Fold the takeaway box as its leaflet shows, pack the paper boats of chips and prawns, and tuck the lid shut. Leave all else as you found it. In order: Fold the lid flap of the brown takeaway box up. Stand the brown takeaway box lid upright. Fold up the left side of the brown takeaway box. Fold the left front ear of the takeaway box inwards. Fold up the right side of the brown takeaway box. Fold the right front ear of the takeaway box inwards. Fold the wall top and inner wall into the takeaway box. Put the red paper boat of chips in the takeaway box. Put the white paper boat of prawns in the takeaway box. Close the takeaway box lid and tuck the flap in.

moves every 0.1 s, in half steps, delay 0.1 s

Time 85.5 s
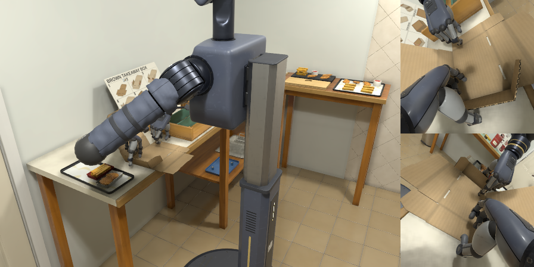C526 R448681600496600494453492412023t518521606i516574608m506543574r490541566l478539559e525602654 L424678557496599486477486404056t515502624i515406625m506456574r490460566l479461559e415616463

Rt499499500 Li500497500
hold
Li500496499
R497502503
Li501496499
Li501495499
hold
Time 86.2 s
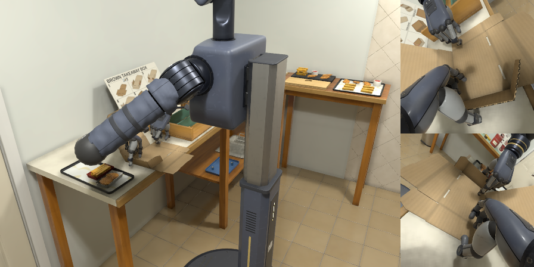C526 R448681600496600494453492412024t517520606i516574608m506543574r490541566l478539559e525602654 L424678557496599486477485404056t515502624i515405625m506456574r490460566l479461559e415616463

hold
R500506508
R501512516 Li501495500
R500518514
R497522506
R497516500 Li501494499
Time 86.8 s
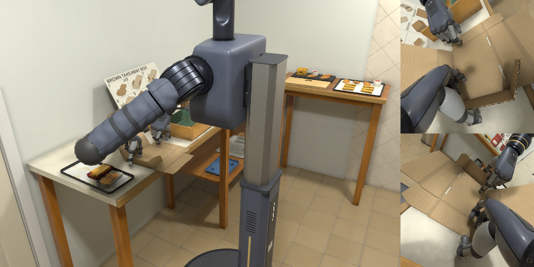C526 R449683602496600494453492412024t517520606i516574608m506543574r490541566l478539559e526603654 L424678557496599486477486404056t515502624i515405626m506456574r490460566l479461559e415616463

R499506501
hold
Li501493498
Rt499499501
R496504496 L503514500i500493498
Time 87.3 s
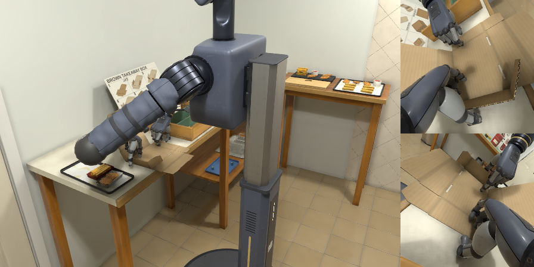C526 R448684602496600494453493412024t517520606i516574608m506543574r490541566l478539559e525604653 L424678557496599486477486404057t515502624i515405626m506456574r490460566l479461559e415616463

R493502490
R492504489 L501514501
Li501492499
R494504494t500502500
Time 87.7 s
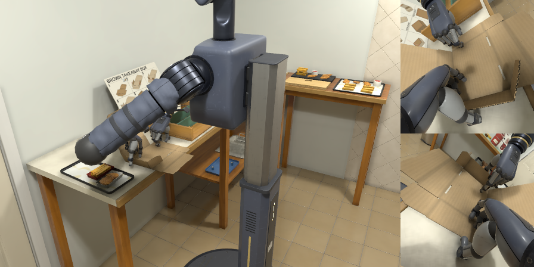C526 R448684601496600494452493412026t516518607i516574608m506543574r490541566l478539559e524604653 L425678558496599486477485404056t515502624i515406625m506456574r490460566l479461559e415616463

L501514499
Li501490498
Rt500503499 Li502489498
Rt500504499
R496498493 Li502488497
R496490493t500505499
R494482491
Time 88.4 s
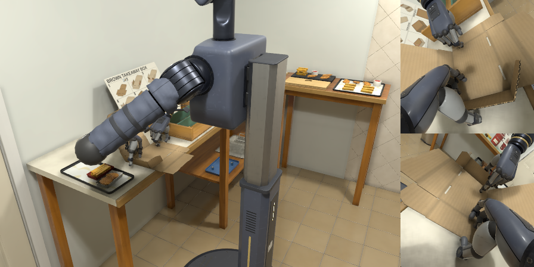C526 R448684601496600494453493412027t517517607i516574608m506543574r490541566l478539559e524604653 L424678558496599486477485404056t515502624i515406626m506456574r490460566l479461559e415616463

R494480491t500506498 Li501488497
R494486491t500506497 Li501487497
Rt500507497
Rt501507497
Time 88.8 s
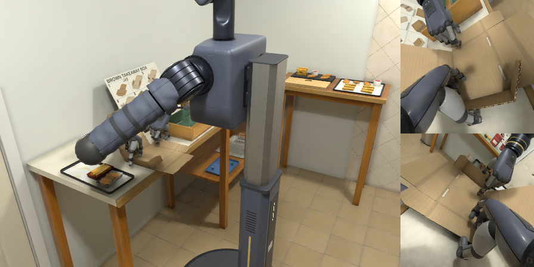C526 R447681600496600494452493412026t517518607i516574608m506543574r490541566l478539559e524603654 L425678558496599486477485404058t515502624i515403625m506456574r490460566l479461559e415616463

hold
R496496490t500506497 Li501491498
R493486484
R489474477t500506497 Li501492498
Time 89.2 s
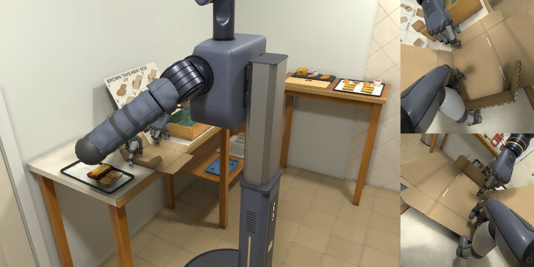C526 R448680600496600494452493412024t518519607i516574608m506543574r490541566l478539559e525603654 L425678558496599486477485404058t515502624i515401625m506456574r490460566l479461559e415616463

R483472472t500505497
R481476469 Li501496499
R481486463e475492497 Li501497499
R481496463 Li501498500
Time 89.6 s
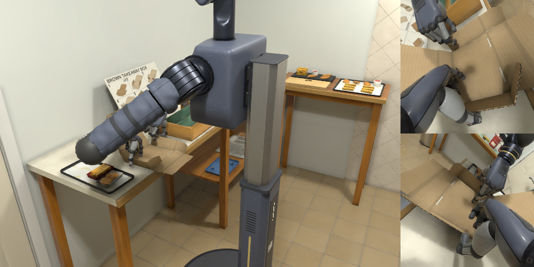C526 R445674595496600494452493412020t518524604i516574608m506543574r490541566l478539559e522601654 L425678558496599486477485404059t515502624i515399624m506456574r490460566l479461559e416616463

R481506466t500499501 Li502500500
R482514467t500497502 Li502501501
R485518473t499496503 Li502502501
R488520479t499494503 Li502503501
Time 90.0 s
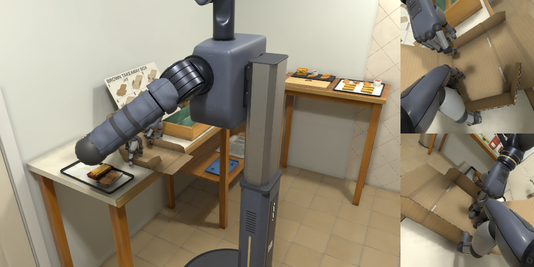C526 R441674588496600494453492412018t518526603i516574608m506543574r490541566l478539559e516601652 L425678558496599486477486404060t515502624i515399624m506456574r490460566l479461559e416616463

R489520480t499494503 Li502504501
R489510483t499497502 Li501504501
R500492503t499498501 Li501505501
R515474524
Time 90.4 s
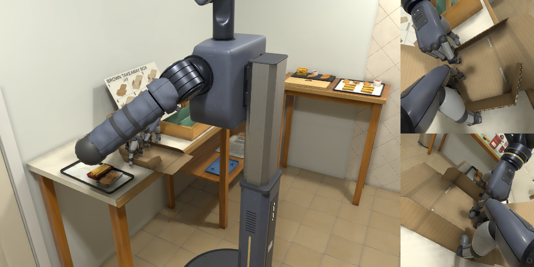C526 R439676584496600493453492412025t517519607i516574608m506543574r490541566l478539559e512603650 L425678558496599486477486404059t515502624i515400625m506456574r490460566l479461559e416616463

R532474536497506503500 Li501506502
R548486534494514506500e568480526 Li501507502
R569498516490528507500 Li501507502
R585502495486540511500t500501500 Li502507501
